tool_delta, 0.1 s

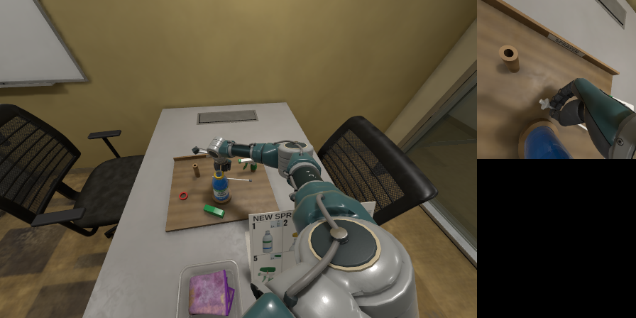R -96 694 519, -4 91 -41, 11 41 91, 0, tips 15 39 124, 23 54 125, 6 54 125, -10 41 57, -21 41 52. Base. Head -39 47. Camera 764, 0 73 68, 100 0 0

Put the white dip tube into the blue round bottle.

R500490476t502517493i498493497m500493496r500500500l500501499 B500500500
